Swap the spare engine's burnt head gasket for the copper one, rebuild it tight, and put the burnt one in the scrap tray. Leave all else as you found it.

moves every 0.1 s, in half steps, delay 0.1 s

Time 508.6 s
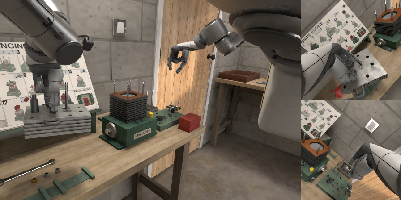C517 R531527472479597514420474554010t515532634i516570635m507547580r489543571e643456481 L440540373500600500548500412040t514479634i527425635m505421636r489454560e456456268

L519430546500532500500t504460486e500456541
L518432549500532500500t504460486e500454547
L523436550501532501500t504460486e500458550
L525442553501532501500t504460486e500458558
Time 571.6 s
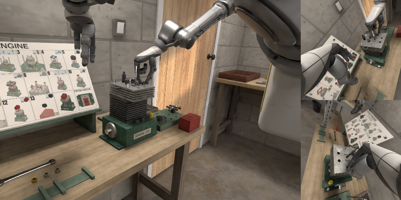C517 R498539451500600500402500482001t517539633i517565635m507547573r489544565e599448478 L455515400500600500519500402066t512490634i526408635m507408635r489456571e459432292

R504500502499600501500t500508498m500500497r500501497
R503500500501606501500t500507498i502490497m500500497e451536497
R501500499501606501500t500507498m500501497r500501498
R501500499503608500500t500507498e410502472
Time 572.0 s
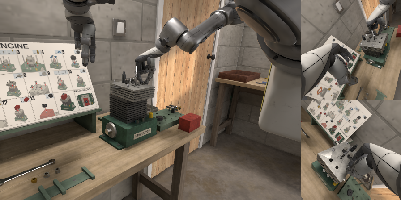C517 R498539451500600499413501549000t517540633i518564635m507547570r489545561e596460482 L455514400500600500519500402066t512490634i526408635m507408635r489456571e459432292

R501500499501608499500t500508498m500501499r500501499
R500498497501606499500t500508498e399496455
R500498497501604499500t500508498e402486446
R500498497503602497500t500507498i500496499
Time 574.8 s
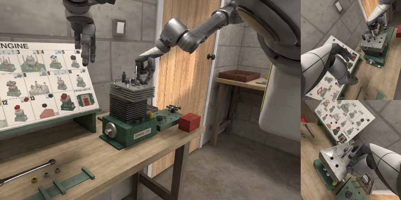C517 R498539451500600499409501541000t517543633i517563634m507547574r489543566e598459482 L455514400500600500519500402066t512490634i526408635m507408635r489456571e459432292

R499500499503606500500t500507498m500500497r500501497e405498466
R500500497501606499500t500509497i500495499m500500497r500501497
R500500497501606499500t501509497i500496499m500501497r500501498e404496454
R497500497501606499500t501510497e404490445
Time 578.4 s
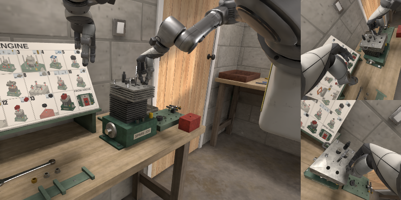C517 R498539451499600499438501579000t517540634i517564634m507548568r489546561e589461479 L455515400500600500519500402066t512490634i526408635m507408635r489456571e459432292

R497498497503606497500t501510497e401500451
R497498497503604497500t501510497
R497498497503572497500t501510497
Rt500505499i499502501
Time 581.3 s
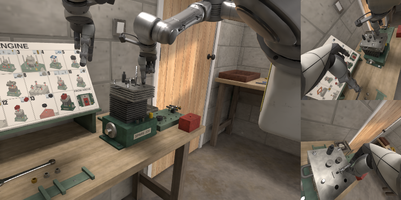C517 R498538450500600500513500599000t517542634i518562634m507548572r489545564e567460469 L455515400500600500519500402074t509510633i517388634m507453580r489456571e459432292

Rt500500501i500501500 L492536488500490500500t502491501i500511501
R501504501500502500500t500499500 L481562480500484500500t501491500i500510500
R503508503500504500500i500501500 L474584475500480500500i500510500
R503508503500502500500t500499499i500502500 L471596472500478500500i500510500
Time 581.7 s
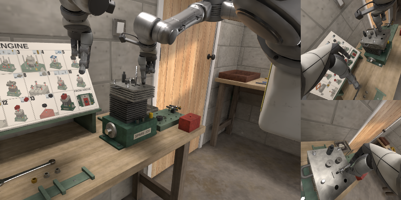C517 R498538450500600500514500599000t517540635i518563634m507548572r489545564e567461469 L452522398500600500526500403058t510501635i516401635m507453580r489456571e456437291

R503504503500498500500t500499500i500503500 L470598471500476500500t501497499i500510500
R504492502t499496499i499506500m500500501r500500501 L470598471501476501500t501493500i500510500e473574495
R503474500t499493500i499507501m500499504r500499504 L471598469501476501500t502491500i500510500e476576495
R501458499i499505501m499499506r500499505 L473598468500476500500t502490500i500511500e479576498
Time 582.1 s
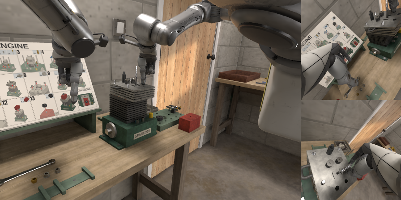C517 R498538451500600500513500599005t516537634i518567634m507548572r489545564e567461469 L445543392500600500542500409046t511495634i516414635m507453580r489456571e450452289

R504450499i499502501m499499505r500499505 L470600468500476500500t502490500i500511500e482576501
R513450507500492500500t500499500i499500501r500499503 L470600471501476501500t502490500i500505500e484578504
R525460518500484500500i500498500m500500502r500499502 L470598471501476501500t501492500i500505500e487576504
R535468528500474500500i500498500 L471594472501476501500t501492500i500504500e490574504
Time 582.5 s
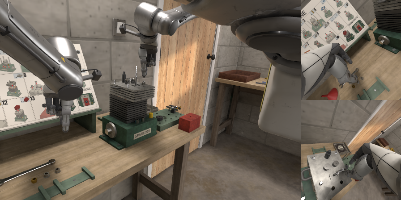C517 R498529451500600500511500599012t515531634i516572635m507547578r489544570e570455469 L438564385500600499557499418027t513482634i516426636m507453580r489456571e446468288

R544476535500468500500m500501502 L471590472501476501500t502491500e493570507
R550482538500464500500 L477576475501480501500t500499500i500503499
R548482540500464500500 L485554481501486501500t501489497i502513496m500500498r500500499
R548482540500464500500 L493530490t500499500i499500500m499500500r501500500
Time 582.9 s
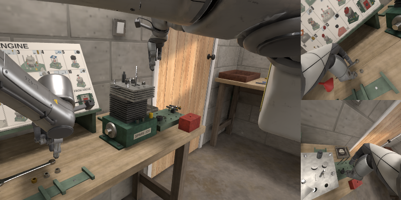C517 R506524458500600501489499599012t515531634i517571636m507547580r489543571e585452476 L432583380500600500570500429016t515474634i517430635m507453580r489456571e445481289

R550482538500464500500 L497510497500498500500t500498501i499496501m500500501
R550484538499464501500 Lt500500502m500500501r500500501
R548482540499464501500 Lt500492498i501507498m500500499r499500500
R548482540500464500500e599498508 Lt500498500i500499500m500500499
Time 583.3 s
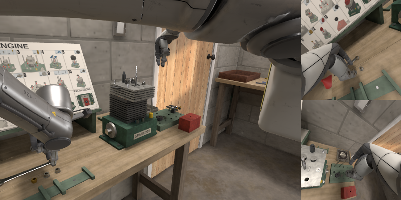C517 R516520466500600500463499593012t515531634i517571636m507547580r489543571e605452481 L431588378500600500572500431012t515470634i516431635m507453580r490456571e445485288

R548482540500464500500 Lm500501500
R547482538500464500500 Lm500500501
R546482537500466500500
R536486529499472501500
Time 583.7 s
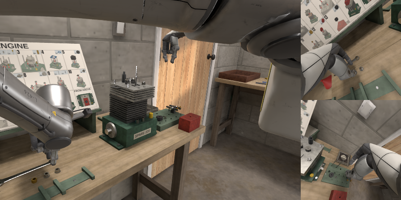C517 R526517475500600501440499580012t515531634i517571636m507547580r489543571e626452482 L431588378500600500572500431010t515468634i517431635m507453580r489456571e445485288

R526490522499480501500
R515494510500490500500
R506496503500496500500
hold
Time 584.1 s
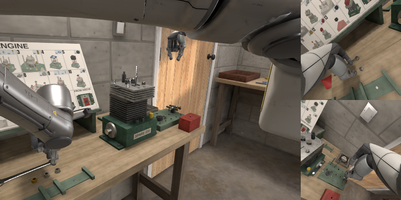C517 R531515480500600500428500569012t515531634i517571636m507547580r489543571e638452480 L431587379500600500572500431011t515469634i517431635m507453581r489456571e445485288

R501498499
hold
hold
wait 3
L508512506500506500500
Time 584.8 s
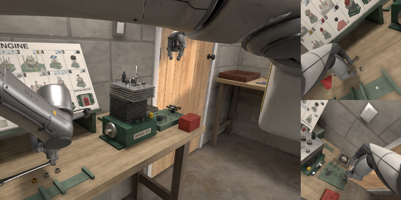C517 R531515480500600500428500569012t515531634i517571636m507547580r489543571e638452480 L431588379500600500572500431011t515469634i517431635m507453581r489456571e445485289

L514526512500512500500
R501498499 L514530512500512500500
L510528510501510501500
L508524506
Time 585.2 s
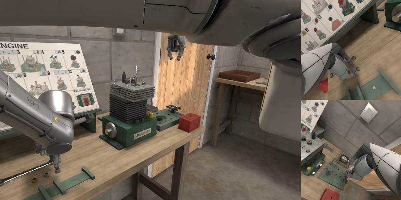C517 R531515480500600500428500569012t515531634i517571636m507547580r489543571e638452480 L433592380500600500568499426011t515469634i517431635m507453581r489456571e445488290

L504522502
L501522499500500500500
L501520499
hold
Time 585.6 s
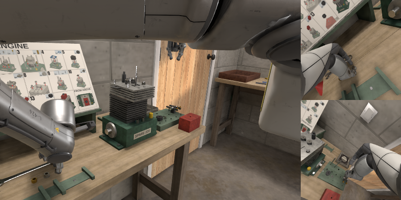C517 R531515480500600500428500569012t515531634i517571636m507547580r489543571e638452480 L433597381500600500566500425011t515469634i517431635m507453581r489456571e445493292

L501502499
hold
hold
L500500500500502500500t501496500i500502500e498496510
L500500500500504500500t501494500i500503500
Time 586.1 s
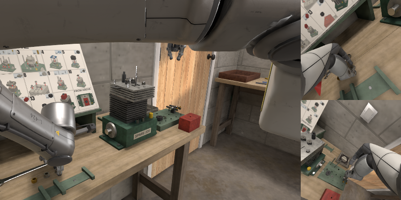C517 R531515480500600500428500569012t515531634i517571636m507547580r489543571e638452480 L434599381500600500566500425010t515468634i517431635m507453581r489456571e445494292

L500500500500500500500
Lt501494500i500503501
L501502499t501494500i500503501
L501502499501502501500t501494500i501505500
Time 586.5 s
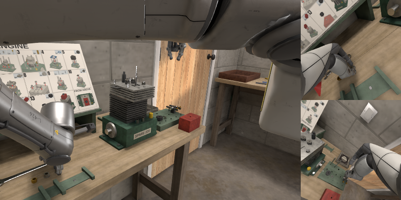C517 R531515480500600500428500569012t515531634i517571636m507547580r489543571e638452480 L433599381500600500565499424004t516464635i517434635m507453581r489456571e445493293

L503502497500500500500t500497499
L503502497500498500500t500493497i501507497m500500498r500500499
Lt501490496i502512496m500500496r500500497
L503502497500498500500t501488496i502512496
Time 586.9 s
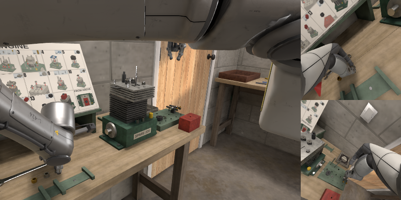C517 R531515480500600500428500569012t515531634i517571636m507547580r489543571e638452480 L433599382500600500565500424001t517461635i517436636m507453580r489456571e445494292

Lt501489496m500500497r500500497
Lt501489496m500500497r500500497
L501500499t501489497m500500497r500500497
L500496497t501490497m500500497r500499497
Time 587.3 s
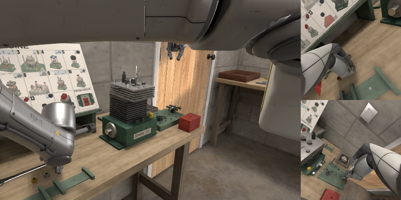C517 R531515480500600500428500569012t515531634i517571636m507547580r489543571e638452480 L434599382500600500566501425000t517460634i517436636m507452576r489456567e445494292

L500488497t501489497m500500497r500499497
L501478499
L501472499t501489496m500500497r500499497
L503470500
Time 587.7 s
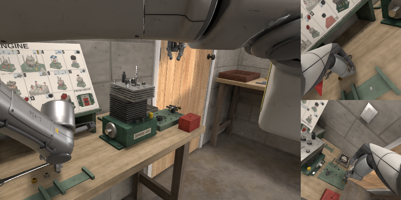C517 R531515480500600500428500569012t515531634i517571636m507547580r489543571e638452480 L433597381500600500566500425000t517460634i517436636m507452572r489455563e445492292

L501472499t501489496m500500497r500499498
L501482499
L501492499
hold
